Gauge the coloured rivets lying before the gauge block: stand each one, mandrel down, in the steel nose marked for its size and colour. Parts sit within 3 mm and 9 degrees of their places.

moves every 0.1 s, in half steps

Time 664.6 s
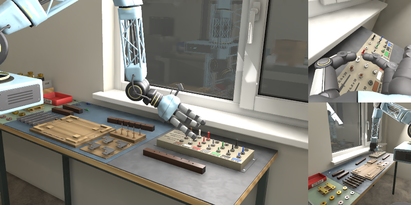C516 R547605546588546485492484402015t500480658i530624657m500518660r470624657e465461542

R498500500498498502500
R489496496495492507500r500501500
R475488493491486517500
R454484498487476526500
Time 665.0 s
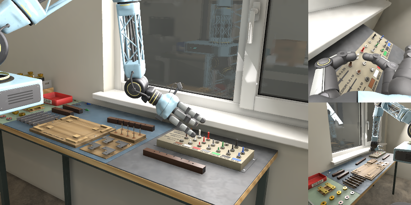C516 R544604545585552489500479402015t500480658i530624657m500518660r470625656e463457540

R433482508482466531500
R413486521478456535500
R401486533477450537500
R393490542477446537500
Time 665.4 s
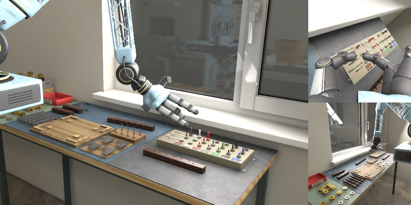C516 R526602550572570504535469412015t500480658i530624657m500518660r470625657e454443535

R390492545476444534500
R390494549476442532500
R391494552476440530500
R393494554477440526500
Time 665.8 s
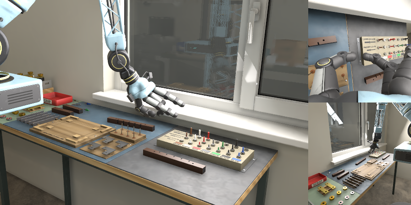C516 R504601560552584516572467440015t500480658i530624657m500518660r470625657e443432533

R395498554477438524500
R396498557478438522500
R401498555476436520500
R403500556476436518500
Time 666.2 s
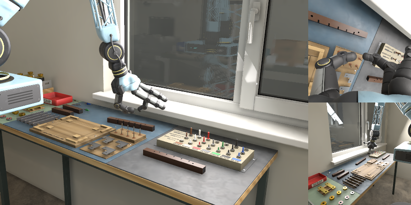C516 R483601571532593519594471482015t500480658i530624657m500518660r470625657e432427535

R405500556477436516500
R409500555477436514500
R411500555477436512500
R413502558478436510500
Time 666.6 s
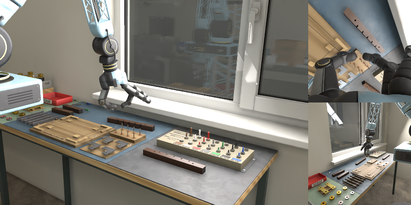C516 R464601582516598514594480529015t500480658i530624657m500518660r470625657e423425542

R415502556478436508500
R419502555477436506500
R421504553477436506500
R423506555475436504500
